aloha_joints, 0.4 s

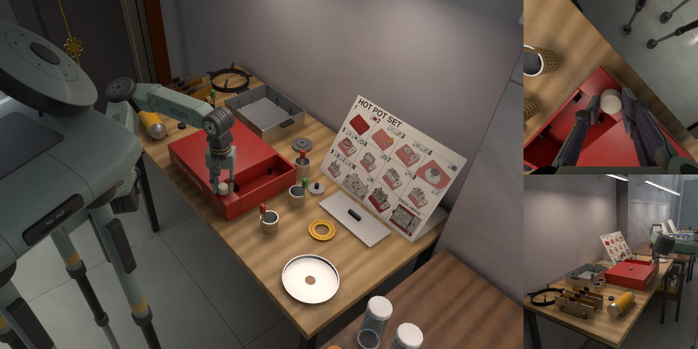R joints -45 100 72 136 70 95 61, 510 -135 116, -1 0 -100, -44 90 0, 34. Torso joints 608. Base. Camera -241 -775 1080, 61 40 -68, 55 -83 0
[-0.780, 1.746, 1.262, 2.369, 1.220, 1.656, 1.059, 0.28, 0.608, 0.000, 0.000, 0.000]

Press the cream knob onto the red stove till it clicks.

[-0.781, 1.736, 1.286, 2.380, 1.245, 1.645, 1.056, 0.19, 0.608, 0.000, 0.000, 0.000]
